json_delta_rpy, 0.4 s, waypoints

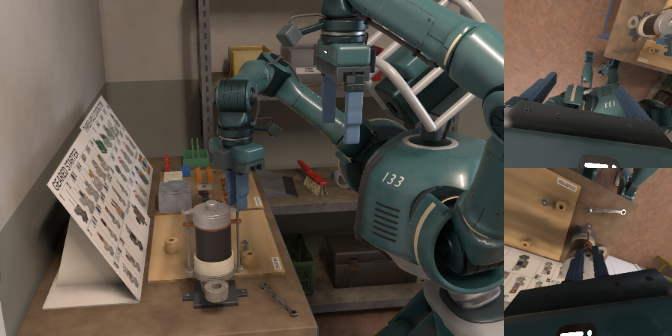R 390 -57 208, -1 0 -100, -56 83 0, 17. L 263 188 417, 0 0 -100, 0 -100 0, 110. Base. Camera 502 987 625, -13 -94 -32, -99 14 -1

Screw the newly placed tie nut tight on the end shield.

{"right": {"position": {"x": -0.2, "y": -0.2, "z": 0.2}, "rotation": {"roll": 0.2, "pitch": -0.4, "yaw": 49.3}}, "left": {"position": {"x": 0.2, "y": -0.4, "z": 0.1}}, "base": {"forward": -0.2, "left": -0.1, "turn_left": 0.0}}
